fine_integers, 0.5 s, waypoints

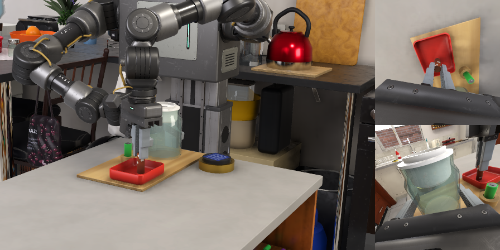R 473 192 935, 34 92 -18, 94 -35 0, 93. L 637 221 943, 0 0 -100, -48 -88 0, 16. Camera 1824 941 1363, -86 -44 -25, -46 89 3
47290,19185,93484,-16174,-11243,-13489,9334,63711,22105,94291,-30432,7726,29,1605

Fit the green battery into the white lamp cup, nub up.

47325,19190,93462,-16134,-11244,-13527,8200,63748,22111,94338,-30437,7727,60,3805
